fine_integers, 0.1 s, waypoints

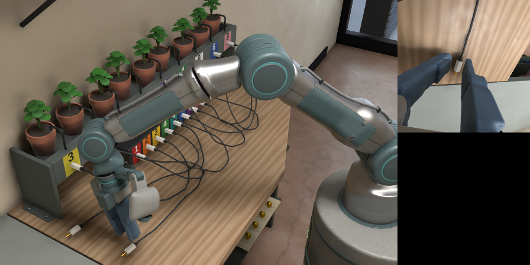R 496 412 46, -29 4 -96, -95 13 30, 24. Base. Camera -8 1009 886, 39 -71 -58, -87 -49 1
49574,41223,4580,19278,-21989,-3320,2378,0,0,0

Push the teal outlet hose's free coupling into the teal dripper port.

48836,41728,1980,19176,-22021,-3314,1778,53,-38,-2
